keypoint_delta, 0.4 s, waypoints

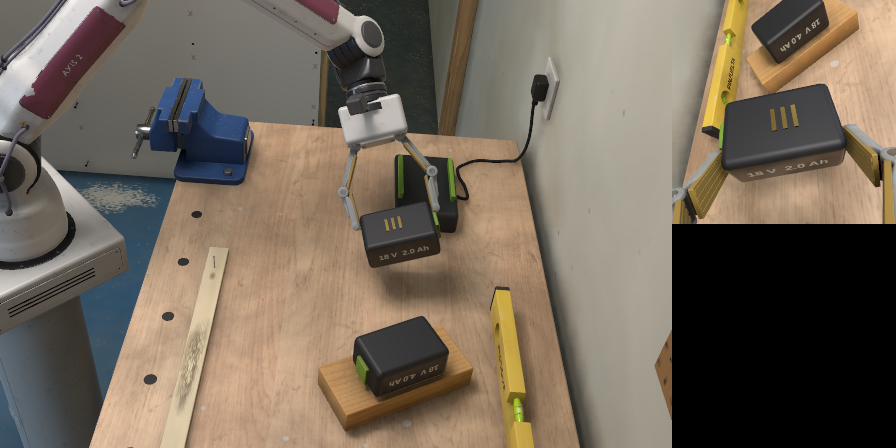R 134 808 961, 26 68 -69, -96 27 -10, 111. Camera 1804, 3 65 76, 100 -5 0

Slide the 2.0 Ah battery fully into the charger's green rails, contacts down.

R393483489545484582599552583
